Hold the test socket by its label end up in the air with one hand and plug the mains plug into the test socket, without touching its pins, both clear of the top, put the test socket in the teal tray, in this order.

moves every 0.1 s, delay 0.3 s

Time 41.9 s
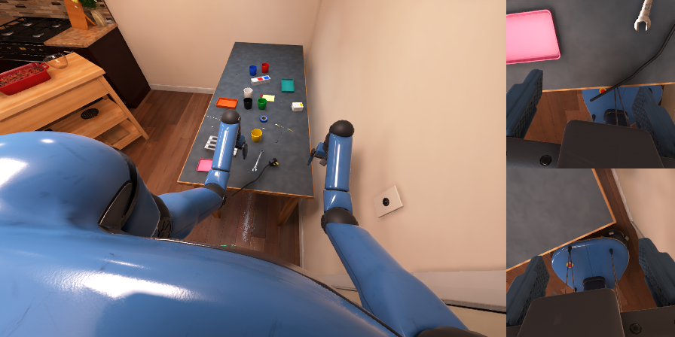C558 R578668357500600500593500463094e565631281 L477677381500600500593500463094e463642306

hold
B500501500
B499503499
B498506497
B498509496
B497512495
B496515494
L499500500 B496518493
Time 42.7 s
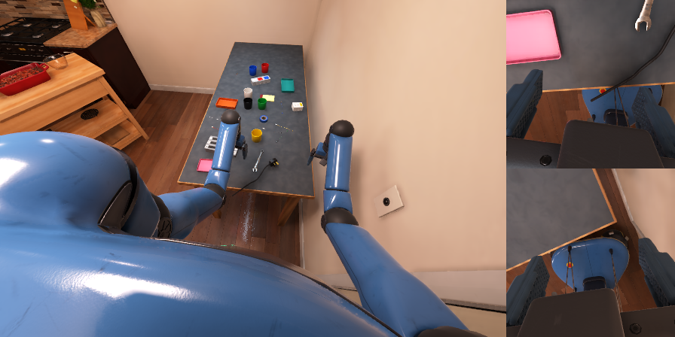C558 R578668357500600500593500463094e564631281 L477676381500600500593500463094e462642306

B495520492
B494523490
B494526489
R499499499 B494529488
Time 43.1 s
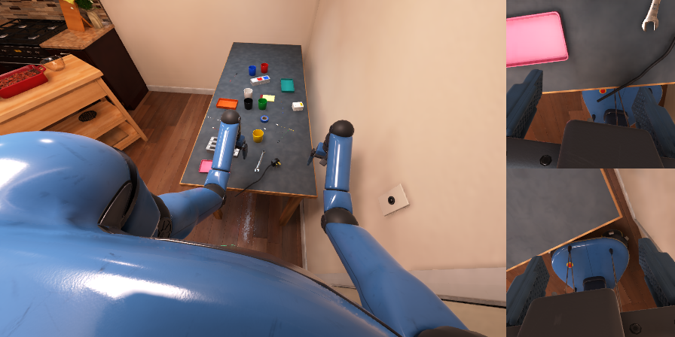C558 R578668357500600500593500463094e564631281 L477676381500600500593500463094e462642306

B493531487
B492534486
B491536485
B491538484
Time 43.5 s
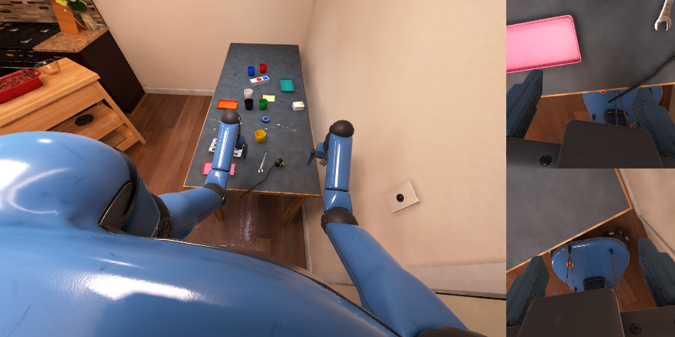C558 R578668357500600500593500463094e563631281 L477676381500600500593500463094e461642307

B490540483
B490543482
B490545481
B490546481
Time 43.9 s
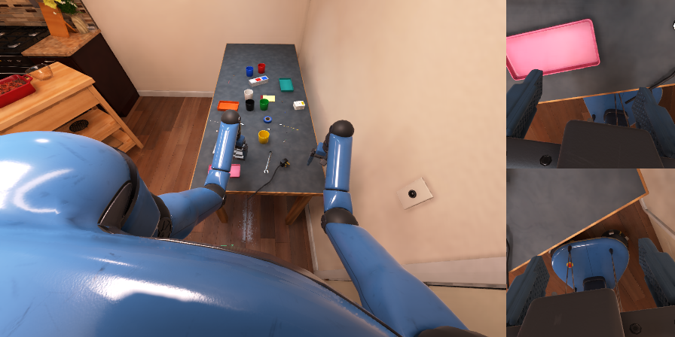C558 R578668357500600500593500463094e565631281 L477677381500600500593500463094e463642306

B489548480
B488550479
B488551479
B488551479
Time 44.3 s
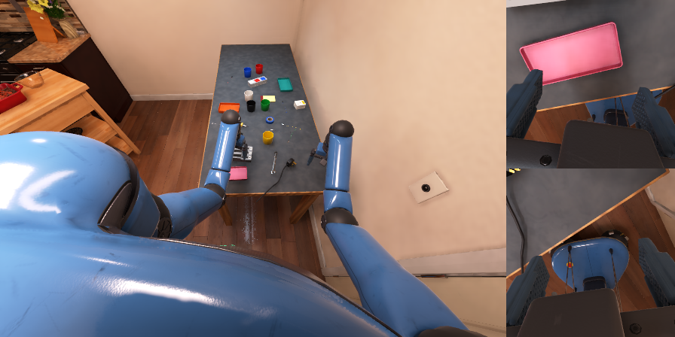C558 R578668357500600500593500463094e563631281 L477677381500600500593500463094e461642307

B488553478
B487554477
B487556477
B487556477
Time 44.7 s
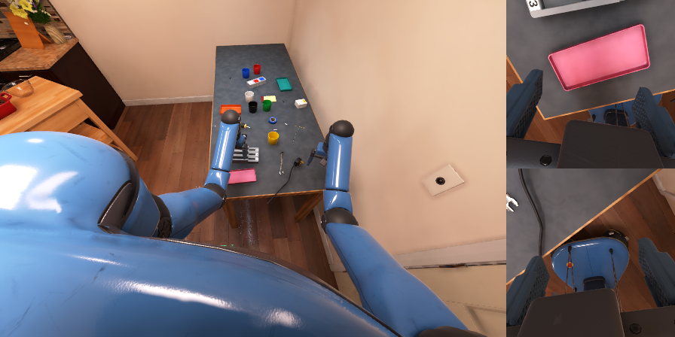C558 R578668357500600500593500463094e563631281 L477676381500600500593500463094e461642307

B487556476
B487557476
B487557476
B487557476
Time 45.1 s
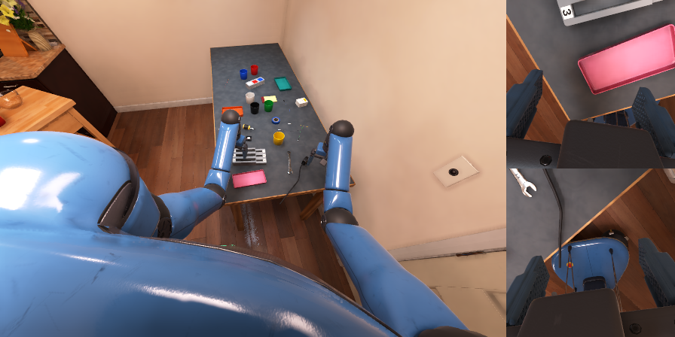C558 R578668357500600500593500463094e565631281 L477676381500600500593500463094e463642306

B487557477
B487557477
B487556477
B488555476
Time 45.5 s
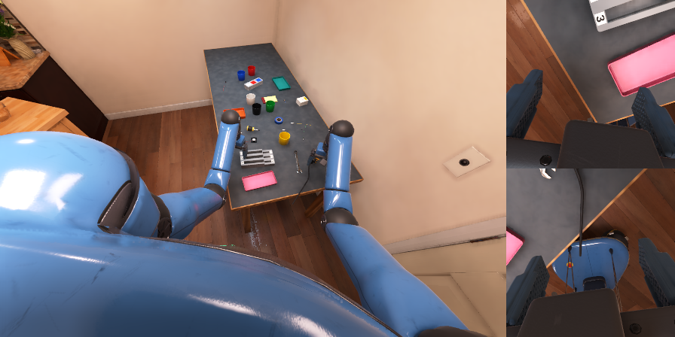C558 R578668357500600500593500463094e562631281 L477676381500600500593500463094e460642307

B488554477
B488554478
B487553478
B488552478
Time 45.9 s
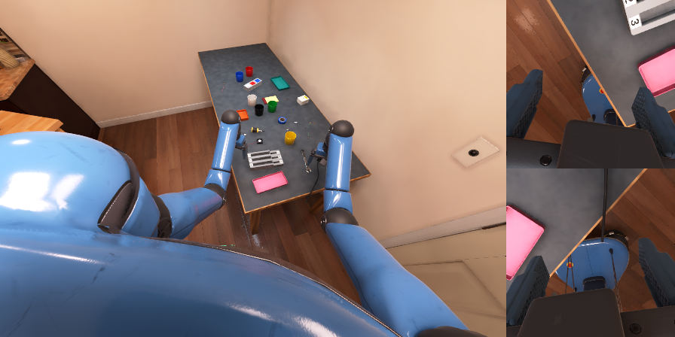C558 R578668357500600500593500463094e563631281 L477676381500600500593500463094e461642307

B488550479
B489549480
B489547480
B489546481
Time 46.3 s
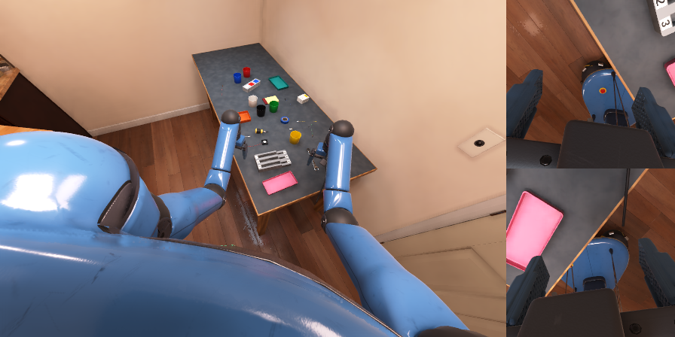C558 R578668357500600500593500463094e563631281 L477676381500600500593500463094e461642307

B490544482
B491542483
B491539483
B491537484
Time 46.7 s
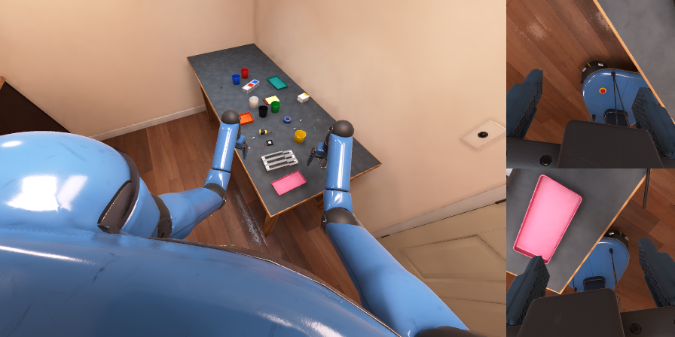C558 R578668357500600500593500463094e565631281 L477677381500600500593500463094e463642306

B491535485
B492533486
B493530488
B494528489
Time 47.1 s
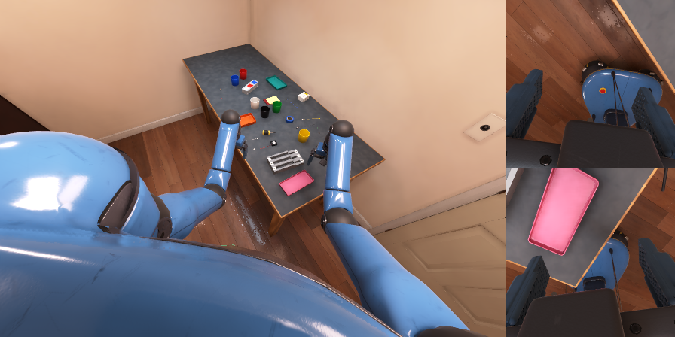C558 R578668356500600500593500463094e564631281 L477677381500600500593500463094e462642306

B494525490
B494522491
B495519492
B496516493
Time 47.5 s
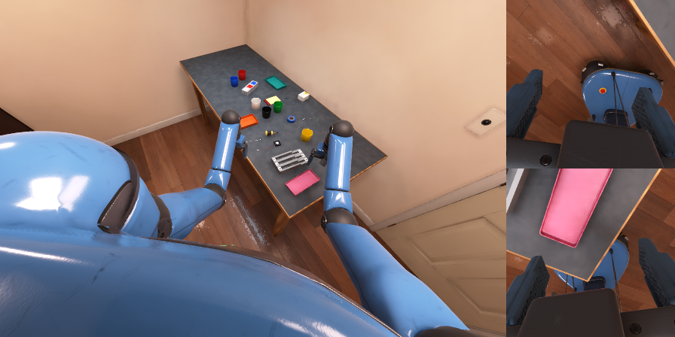C558 R578668357500600500593500463094e564631281 L477677381500600500593500463094e463642306

B497513494
B497511495
B498508497
B499505498
